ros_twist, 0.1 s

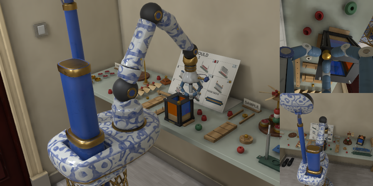R 459 -9 132, -1 -1 -100, -96 29 1, 24, tips 0 -20 132, 17 10 132, -17 10 133. Base. Camera -680 -1077 891, 55 72 -42, 77 -63 -8

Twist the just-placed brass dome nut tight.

twist: {linear: {x: 0.010, y: 0.001, z: 0.001}, angular: {x: 0.00, y: 0.00, z: 0.17}}
gripper: {position: 0.021}
thumb: {thumb_x: 0.000, thumb_y: 0.032, thumb_z: 0.000}
index: {index_x: -0.023, index_y: -0.011, index_z: -0.002}
middle: {middle_x: 0.033, middle_y: -0.011, middle_z: -0.001}
cmd_vel: {linear: {x: 0.000, y: 0.000}, angular: {z: 0.00}}
